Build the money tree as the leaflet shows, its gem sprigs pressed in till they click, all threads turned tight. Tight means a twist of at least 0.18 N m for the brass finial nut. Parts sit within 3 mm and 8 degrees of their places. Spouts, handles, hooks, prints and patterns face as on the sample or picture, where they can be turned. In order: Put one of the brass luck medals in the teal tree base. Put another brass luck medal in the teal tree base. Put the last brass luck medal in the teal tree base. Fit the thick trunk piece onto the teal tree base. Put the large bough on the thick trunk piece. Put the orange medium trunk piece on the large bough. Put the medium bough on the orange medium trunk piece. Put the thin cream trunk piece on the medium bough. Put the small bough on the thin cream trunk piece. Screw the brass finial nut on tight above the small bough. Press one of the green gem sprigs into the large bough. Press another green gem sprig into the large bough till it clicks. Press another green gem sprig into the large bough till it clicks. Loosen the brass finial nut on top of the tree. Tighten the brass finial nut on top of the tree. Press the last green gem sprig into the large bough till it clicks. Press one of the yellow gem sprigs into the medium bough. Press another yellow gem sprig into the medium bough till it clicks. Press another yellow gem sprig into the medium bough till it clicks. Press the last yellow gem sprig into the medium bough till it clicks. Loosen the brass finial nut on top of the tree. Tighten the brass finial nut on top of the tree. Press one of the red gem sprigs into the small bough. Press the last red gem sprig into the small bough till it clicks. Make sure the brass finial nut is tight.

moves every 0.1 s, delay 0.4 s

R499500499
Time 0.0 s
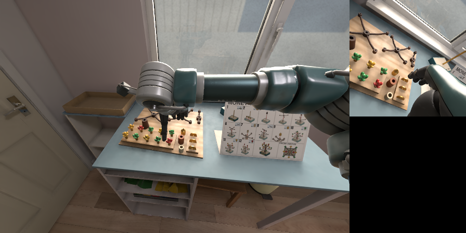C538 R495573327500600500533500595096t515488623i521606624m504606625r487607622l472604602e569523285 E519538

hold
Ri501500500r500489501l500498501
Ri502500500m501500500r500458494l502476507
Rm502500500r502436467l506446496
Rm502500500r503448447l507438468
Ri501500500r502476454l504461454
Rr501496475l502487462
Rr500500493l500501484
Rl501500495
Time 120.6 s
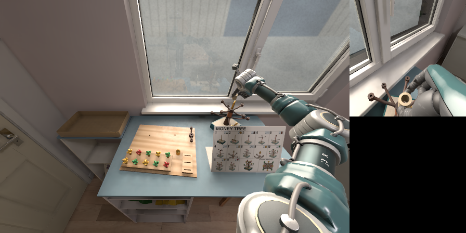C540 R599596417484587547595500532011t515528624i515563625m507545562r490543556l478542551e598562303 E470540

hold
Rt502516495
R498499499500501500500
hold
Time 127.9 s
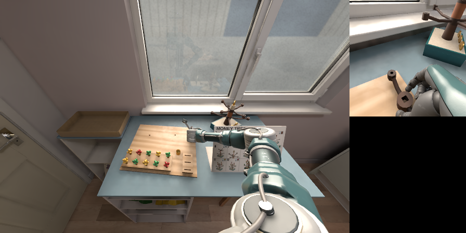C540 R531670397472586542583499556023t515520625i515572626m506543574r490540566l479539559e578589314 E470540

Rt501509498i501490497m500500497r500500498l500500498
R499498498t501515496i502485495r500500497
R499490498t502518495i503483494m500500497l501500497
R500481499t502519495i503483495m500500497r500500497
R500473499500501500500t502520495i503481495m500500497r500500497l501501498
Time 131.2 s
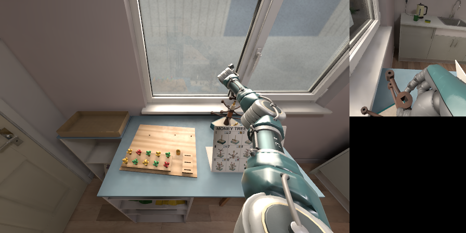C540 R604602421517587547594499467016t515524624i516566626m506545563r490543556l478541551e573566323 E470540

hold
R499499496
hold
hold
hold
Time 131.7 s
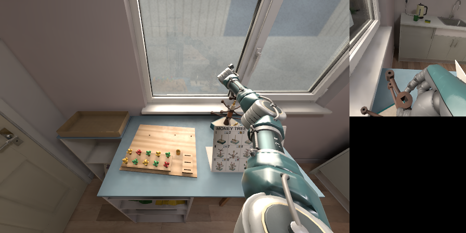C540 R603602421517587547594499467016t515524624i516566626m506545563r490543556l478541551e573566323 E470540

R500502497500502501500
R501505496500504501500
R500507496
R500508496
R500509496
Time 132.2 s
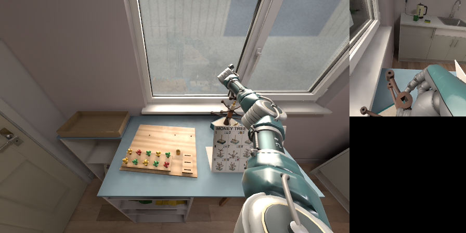C540 R603602421517587547594499467016t515524624i516566626m506545563r490543556l478541551e573566323 E470540

R500511496
R499513497
R499514498
R499513498
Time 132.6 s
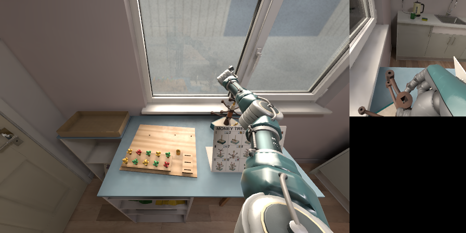C540 R604605421518587546593500463016t515524624i516566626m506545563r490543556l478541551e572568323 E470540

R499511497
R500506496
Rt503520494
R499499497500500501500
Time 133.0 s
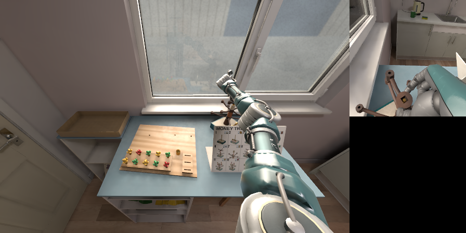C540 R604611421518587546593500463016t515524624i516566626m506545563r490543556l478541551e571570323 E470540

R499499497e496496502
hold
hold
hold
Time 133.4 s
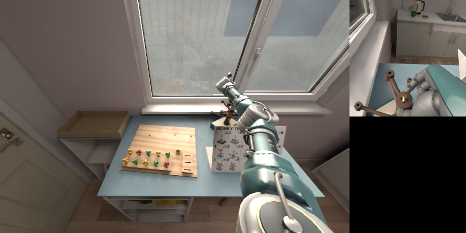C540 R604615421518587546593500463016t516524624i516566626m506545563r490543556l478541551e571571323 E470540

R499498497t502515497i501486496
R499496497t500505499i500495499
R499489497t500499500i500501500
R499482496t500499500
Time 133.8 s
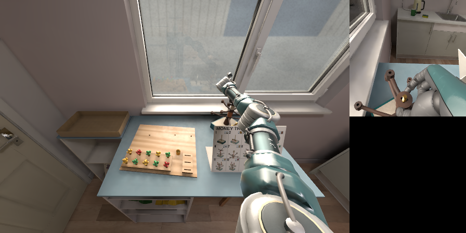C540 R604615421517587546593501463016t516524624i516567626m506545563r490543556l478541551e571570323 E470540

R496482490t500498500i501502500
R494486483t500498500i500502500
R493489478t500495500i500506500m500500502r500499501l500499501
R493489477499498500500t500494500i500508500m500499506r500499502l501498503
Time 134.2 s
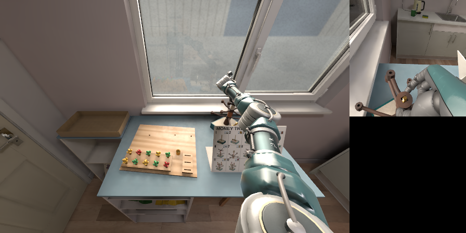C540 R604612421517587546593501463019t516523624i515568626m506545563r490543556l478541551e571569323 E470540

R493486480496492500500t499496500i499506500r500498506l501498505
R494486482492487500500m500500506r500499504l500499503
R494495481491485499500m500500506r500499507l500500502
R493507479491485499500r500499505l500500502
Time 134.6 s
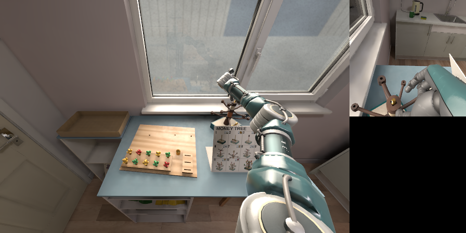C540 R602606414517587546593500464024t516519624i516573626m506545564r490543556l478541552e579568319 E470540

R494514480490485499500
R495516482490485499500
R495517485491485500500m500500501r500500501l500500502
R496519488491485500500
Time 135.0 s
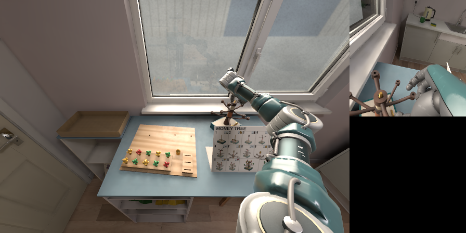C540 R599602407511591540598497479029t515517624i515577626m506544571r490541561l478539555e589565312 E470540

R498521491490485499500
R498522493490484499500l501500501
R499522494491485500500
R499523495491485500500
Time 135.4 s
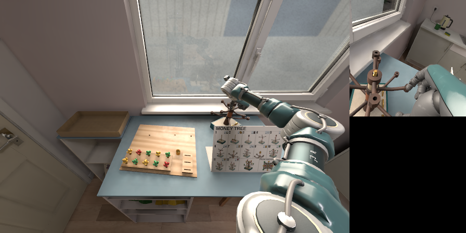C540 R596611399504596528600494506029t515516624i515577626m506543574r490540566l478539558e596564305 E470540

R499525496491485499500
R499526497492485499500
R498524499493488499500
R499521499495491499500
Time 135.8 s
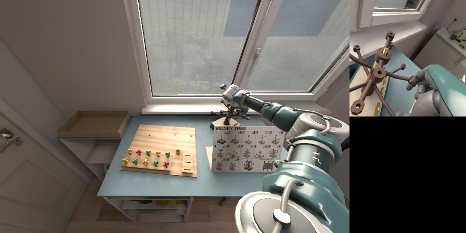C540 R596621397500599514595495529029t515516624i515577626m506543574r490540566l479539559e598564303 E470540

R500512498497495500500
R500503497
hold
hold
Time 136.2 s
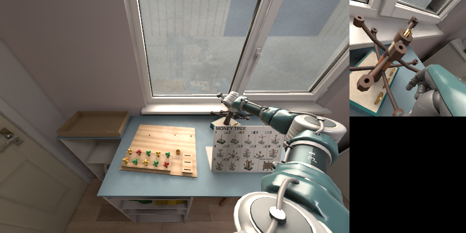C540 R595632396500600502587499548029t515516624i515577626m506543574r490540566l479539559e597566303 E470540

hold
hold
R500499499
R500499500
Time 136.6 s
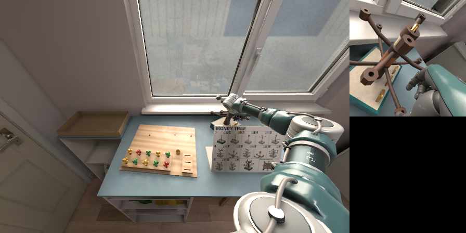C540 R595635396500600500586500551029t515516624i515577626m506543574r490540566l479539559e597567303 E470540

hold
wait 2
R499506497
R499513496
R499516497
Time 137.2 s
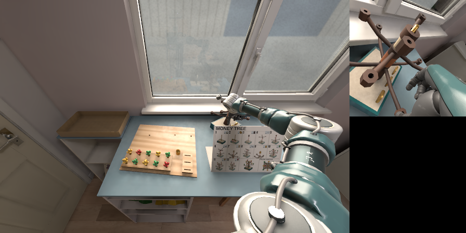C540 R595635396500600501586500551029t515516624i515577626m506543574r490540566l479539559e597567304 E470540

R499515498
R501509498
R503502497
R504498497
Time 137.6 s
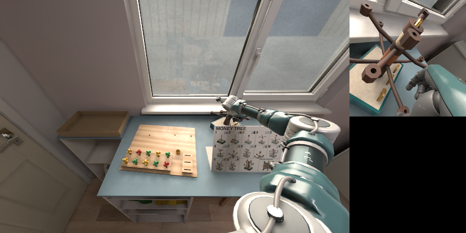C540 R595638396500600500586500551029t515516624i515577626m506543574r490540566l479539559e596568304 E470540

R503498497
hold
hold
hold
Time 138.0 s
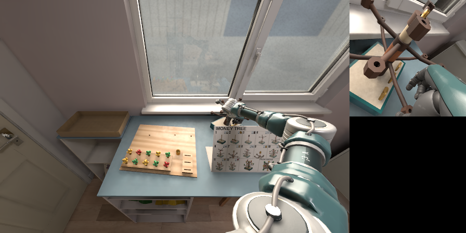C540 R596642395500600500586500551029t515516624i515577626m506543574r490540566l479539559e596569304 E470540

R500499498
R502499497
hold
R501499498
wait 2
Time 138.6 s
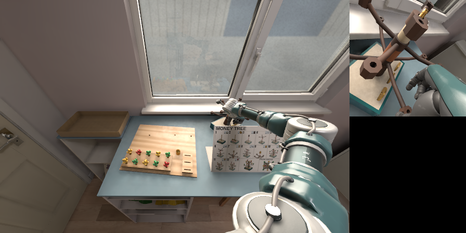C540 R597642395500600500586500551029t515516624i515577626m506543574r490540566l479539559e596569304 E470540

hold
R499497498
R499495498
R500488498
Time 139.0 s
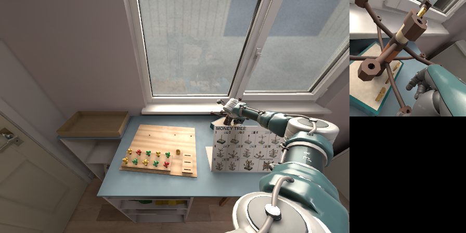C540 R597642395500600500586500551029t515516624i515577626m506543574r490540566l479539559e596569304 E470540

R500482498
R500481498
R499485498
R499491499
hold
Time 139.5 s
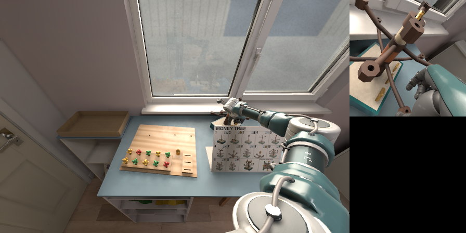C540 R597640395500600500586500551029t515516624i515577626m506543574r490540566l479539559e597568303 E470540

hold
hold
R500488498
R501475498
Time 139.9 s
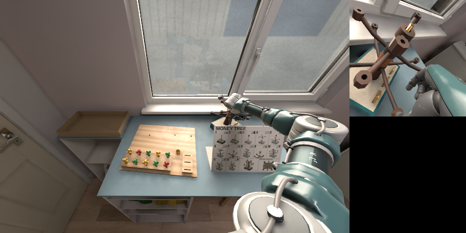C540 R597634395500600501586500551029t515516624i515577626m506543574r490540566l479539559e598566302 E470540

R504462500
R509455501
R522460505
R534474509
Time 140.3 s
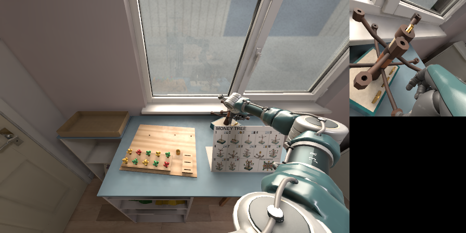C540 R598632395500600500586500551029t515516624i515577626m506543574r490540566l479539559e598566302 E470540

R537500510
R532521508e494503508
R519529503
R506524500
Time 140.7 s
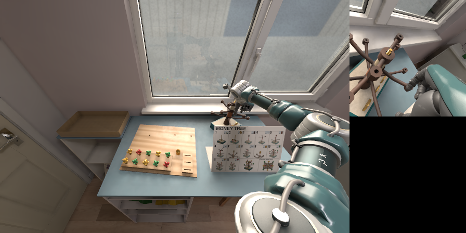C540 R603615397500600501586499551029t515516624i515577626m506543574r490540566l479539559e600563301 E470540

R501514498
R502504499
R503499500
R503499500
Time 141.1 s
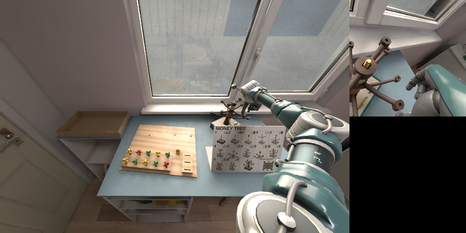C540 R616621401500600500586500551029t515516624i515577626m506543574r490540566l479539559e597564303 E470540

R502499500
R501499499
hold
hold
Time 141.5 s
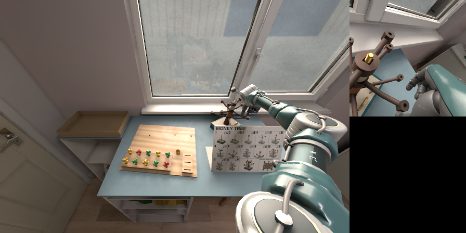C540 R617625401500600501586500551029t515516624i515577626m506543574r490540566l479539559e597565304 E470540

hold
hold
hold
hold
